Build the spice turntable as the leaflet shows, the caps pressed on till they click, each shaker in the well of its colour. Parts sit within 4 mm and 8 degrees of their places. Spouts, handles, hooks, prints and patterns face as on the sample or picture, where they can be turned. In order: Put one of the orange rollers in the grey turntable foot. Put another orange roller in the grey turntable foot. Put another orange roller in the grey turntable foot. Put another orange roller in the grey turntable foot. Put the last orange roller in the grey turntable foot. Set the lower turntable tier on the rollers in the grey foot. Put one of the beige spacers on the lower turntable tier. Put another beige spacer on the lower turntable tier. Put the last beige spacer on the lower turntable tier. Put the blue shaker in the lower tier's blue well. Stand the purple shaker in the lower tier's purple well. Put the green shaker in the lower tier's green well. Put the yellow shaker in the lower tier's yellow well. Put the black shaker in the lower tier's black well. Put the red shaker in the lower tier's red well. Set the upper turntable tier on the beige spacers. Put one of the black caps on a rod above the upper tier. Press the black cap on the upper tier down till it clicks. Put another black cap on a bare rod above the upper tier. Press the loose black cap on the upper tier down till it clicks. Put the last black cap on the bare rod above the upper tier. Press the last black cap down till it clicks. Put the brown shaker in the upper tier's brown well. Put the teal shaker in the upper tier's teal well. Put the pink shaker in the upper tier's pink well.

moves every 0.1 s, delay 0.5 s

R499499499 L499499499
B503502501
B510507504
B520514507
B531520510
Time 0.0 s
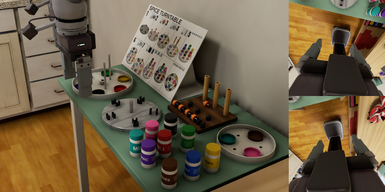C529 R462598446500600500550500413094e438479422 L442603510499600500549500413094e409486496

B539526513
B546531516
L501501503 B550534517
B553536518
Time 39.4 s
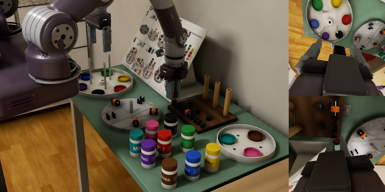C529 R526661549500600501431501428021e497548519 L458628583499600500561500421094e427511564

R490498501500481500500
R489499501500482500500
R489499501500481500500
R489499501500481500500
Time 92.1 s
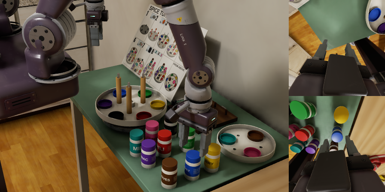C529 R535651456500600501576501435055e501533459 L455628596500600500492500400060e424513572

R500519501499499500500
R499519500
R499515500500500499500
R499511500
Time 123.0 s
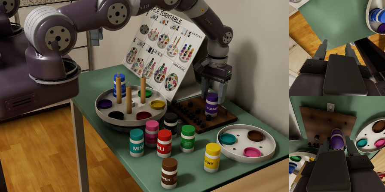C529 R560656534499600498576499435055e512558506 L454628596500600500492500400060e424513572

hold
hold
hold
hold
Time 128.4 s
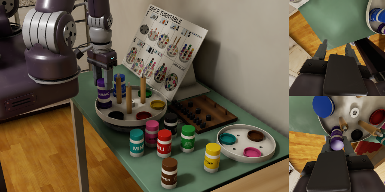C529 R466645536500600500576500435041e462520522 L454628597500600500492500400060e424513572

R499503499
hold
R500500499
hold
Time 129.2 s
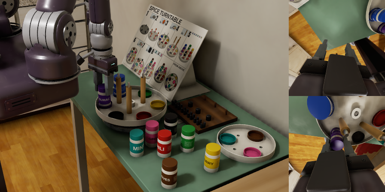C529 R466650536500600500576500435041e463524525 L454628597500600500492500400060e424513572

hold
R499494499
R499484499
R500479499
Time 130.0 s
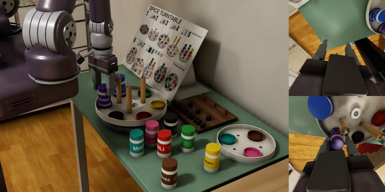C529 R466649536500600499576500435055e463524525 L454629597500600500492500400060e424513572

R515484488
R515487488
R516489487
R521490484
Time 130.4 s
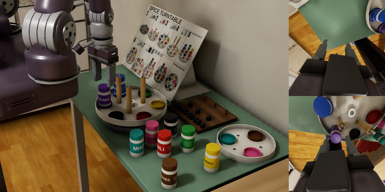C529 R467640535500600500576500435055e462516519 L454628597500600500492500400060e424513572

R529489478
R531491476
R527495479
R521498483
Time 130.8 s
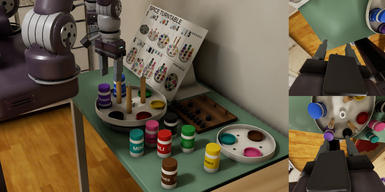C529 R474633530499600500576500435055e464511511 L454628596500600500492500400060e424513572

R518500486
R520502485
R528505480
R535509474
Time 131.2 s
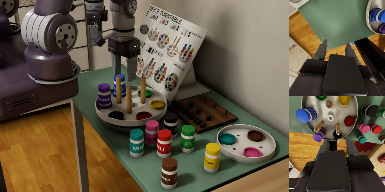C529 R486629522499600500576501435055e470507502 L454628596500600500492500400060e424513572

R540513470
R542517469
R542519469
R541521470
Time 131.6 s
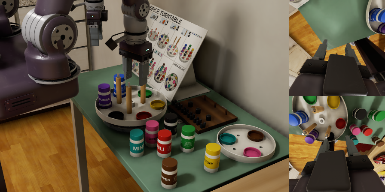C529 R495630515499600500576500435055e476508498 L454628597500600500492500400060e424513572

R540522470
R536521473
R531520477
R522517484
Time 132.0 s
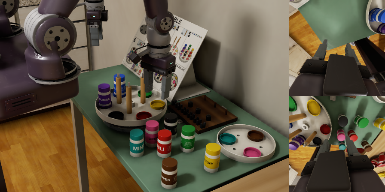C529 R513636503499600500576501435055e489513492 L454628596500600500492500400060e424513572

R512513491
R504509497
R500505499
hold
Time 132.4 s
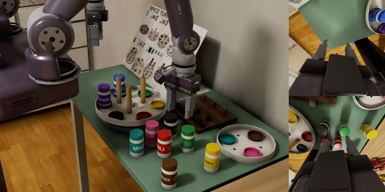C529 R530645491499600500576501435055e503523484 L455628596500600500492500400060e424513572

hold
hold
hold
hold
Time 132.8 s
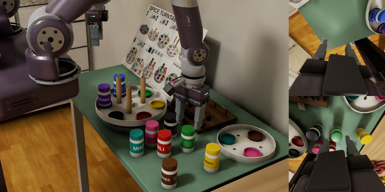C529 R535651488499600499576500435055e508529481 L455628596500600500492500400060e424513572

R499499501
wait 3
R499507501
R499515501501499499500
R500519501
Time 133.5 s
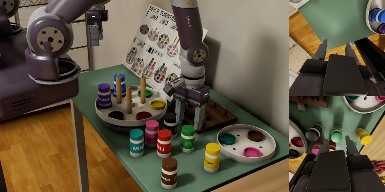C529 R535651488500600499576500435055e508530482 L454628596500600500492500400060e424513572

R500518500
R499515500
R498512500
hold
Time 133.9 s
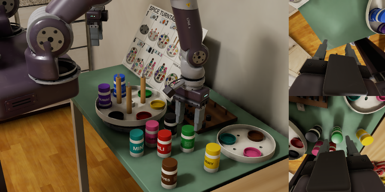C529 R535653488500600499576500435055e509531482 L454628596500600500492500400060e424513572

R499501500
hold
R499499500500500500480
hold
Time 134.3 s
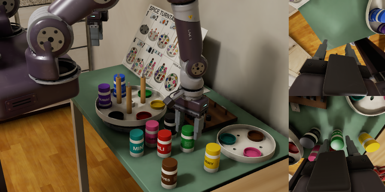C529 R535661489500600500577500436055e512537483 L455628596500600500492500400060e424513572

hold
hold
hold
hold
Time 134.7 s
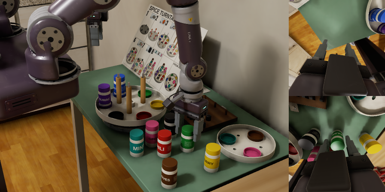C529 R535662489500600500577500436053e513539483 L454628596500600500492500400060e424513572

R499493499
R499486500
R498478502
R497471505
R493463512
R489458520
R485458528
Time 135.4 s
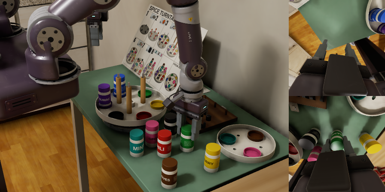C529 R535661489500600500577500436041e513538483 L455628596500600500492500400060e424513572

R483461533
R481464537500500501500
R480466539
R479468540
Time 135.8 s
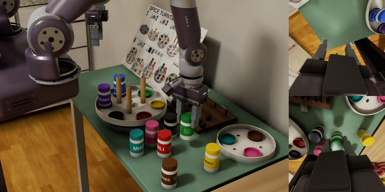C529 R534649491501600500577499436041e507528484 L455628596500600500492500400060e424513572

R478470541
R479474541
R480480539
R484487532
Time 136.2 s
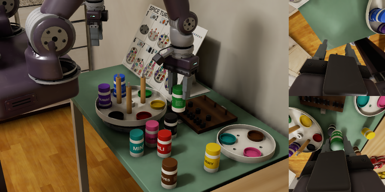C529 R527633505501600499577499436041e494516490 L454628596500600500492500400060e424513572

R488494524
R489498520
R489500521
R486503527
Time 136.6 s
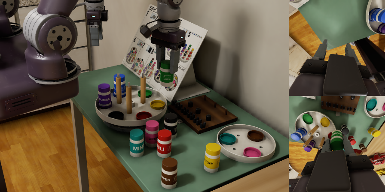C529 R518620522501600499577499436041e482509495 L454628596500600500492500400060e424513572

R483506533
R484508529
R488508522
R491510517
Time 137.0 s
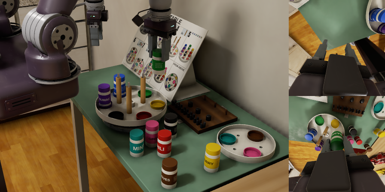C529 R512617534500600499577500436041e478509500 L454628596500600500492500400060e424513572

R492514514
R493526513
R493537512
R495540508
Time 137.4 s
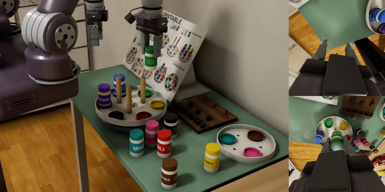C529 R506620546500600499577499436041e476513508 L454628597500600500492500400060e424513572

R498535504501501500500
R499525500
R499515498
R499507499
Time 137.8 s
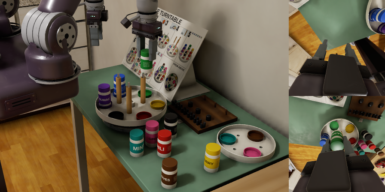C529 R502627553500600500577500436041e477518515 L454628596500600500492500400060e424513572

R499503499
hold
hold
hold
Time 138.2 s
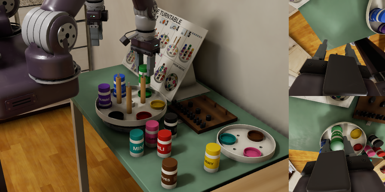C529 R501642556500600500576500435041e480529522 L454629597500600500492500400060e424513572

hold
hold
R500499498
hold
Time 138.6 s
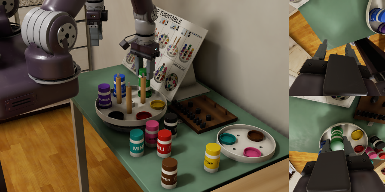C529 R501645556500600500576500435041e480530523 L454628597500600500492500400060e424513572

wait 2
R500503499
R501507499
R501509499
R500509499
R499508499
R500505499
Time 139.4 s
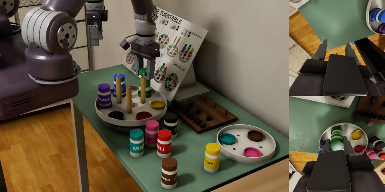C529 R501645556500600500576500435041e480530522 L454628597500600500492500400060e424513572

R500503499
R499502499
hold
hold
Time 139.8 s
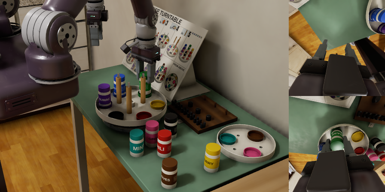C529 R502649556500600500576500435041e482533524 L454628597500600500492500400060e424513572

hold
R500499499500500500514
hold
hold
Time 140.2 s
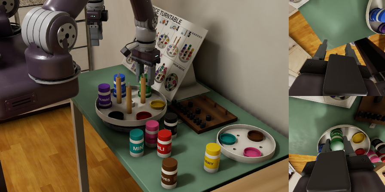C529 R502651556500600500576500435041e482535524 L454628597500600500492500400060e424513572

hold
R499494499
R499485499
R500480499
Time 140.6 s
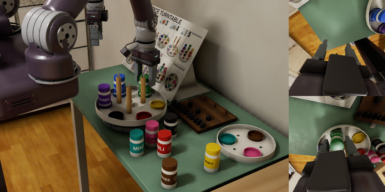C529 R502651556500600500576500435055e482535525 L454628597500600500492500400060e424513572

R500480499
R501481495500501500500
R504480491500502500500
R507479485500503500500
R510479479500504500500
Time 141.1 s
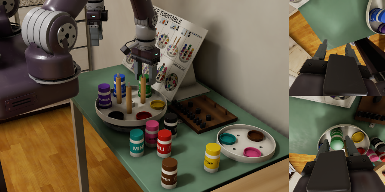C529 R502648556500600500576500435055e481533524 L454629597500600500492500400060e424513572

R509483479499504500500
R508488483499503500500
R508491483500503500500
R511491477500504500500
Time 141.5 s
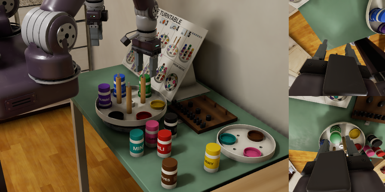C529 R503640554500600500575500434055e480526520 L454628597500600500492500400060e424513572

R515493468499505500500
R520497460499506500500
R523501455500507500500
R523504453500507500500e520497479 Le500500500
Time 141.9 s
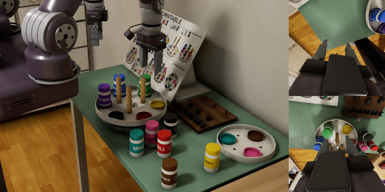C529 R507633546500600500572500430055e481520513 L454628596500600500492500400060e424513572

R523507454499507500500
R523510455499507500500
R523512454499507499500
R523511454499507499500
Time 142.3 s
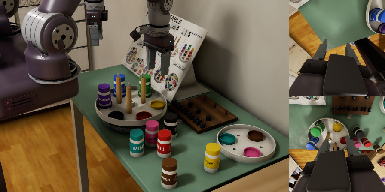C529 R513630534500600500566500425055e484517505 L454628597500600500492500400060e424513572

R523512454499507499500
R523513455499507499500
R523513455499507499500
R523512455499507499500
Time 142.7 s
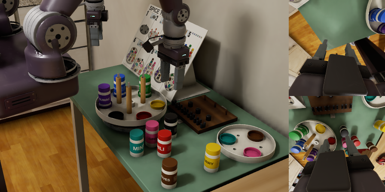C529 R524633514499600500558501419055e493517495 L454629596500600500492500400060e424513572

R523512455499507499500
R523513455500507499500
R520514460500506499500
R516513467499505499500
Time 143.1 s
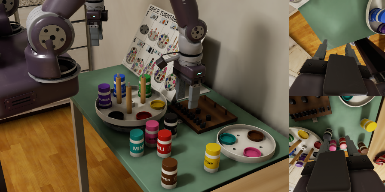C529 R534639495499600500549500413055e502521484 L454628596500600500492500400060e424513572

R511512477499504499500
R506509488
R502506495
R500504499
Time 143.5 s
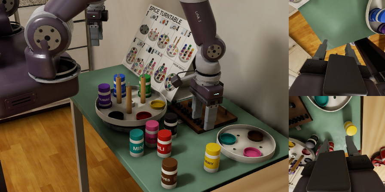C529 R544644476499600500540501408055e509527472 L454628596500600500492500400060e424513572

R499502500
hold
hold
hold
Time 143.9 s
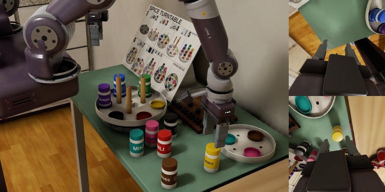C529 R550650465500600500535500406055e513533465 L455628596500600500492500400060e424513572

hold
R498498501
hold
R499499501
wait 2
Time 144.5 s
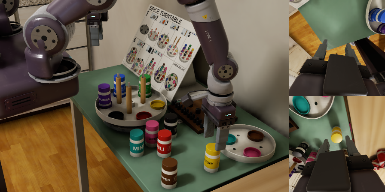C529 R550651465500600500535500406055e514535465 L455628596500600500492500400060e424513572

R499506500500501500500
R499514500
R499519500
R499519500
R498515500
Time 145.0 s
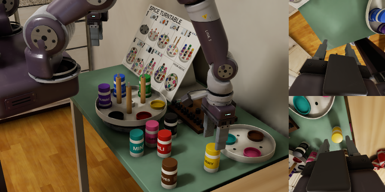C529 R550651465500600500535500406055e514535465 L455628596500600500492500400060e424513572

R499510500
R499505500
hold
hold
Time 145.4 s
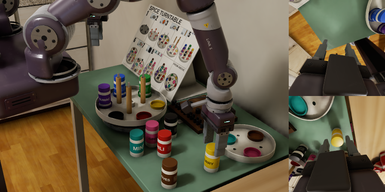C529 R550658465500600500534500406055e516539465 L455628596500600500492500400060e424513572

R498499500500500500480
hold
hold
hold
